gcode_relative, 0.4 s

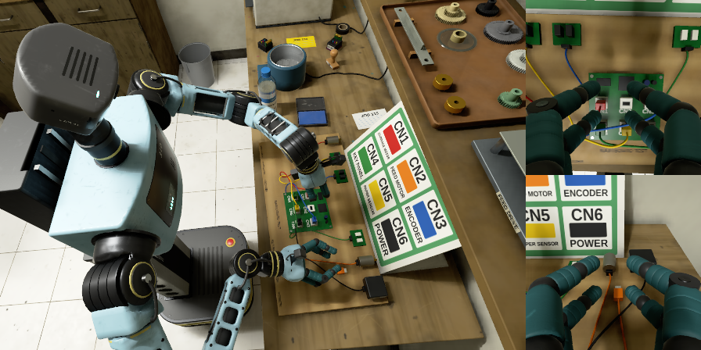R 485 -183 107, 95 1 -32, 1 -100 0, 26, tips 19 -21 131, 19 21 131, -19 21 131, -19 -21 131. L 495 26 115, 29 0 -96, 2 -100 1, 26, tips 19 21 131, 19 -21 131, -19 -21 131, -19 21 131. Base. Camera 349 -366 879, -1 51 -86, 99 -9 -7

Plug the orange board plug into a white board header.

T1 G91 G1 X8.1 Y-7.3 Z-23.3 A-0.1 B-3.3 C0.3 S26.0
T2 G91 G1 X-11.1 Y86.8 Z23.6 A0.1 B-8.2 C-0.2 S25.8
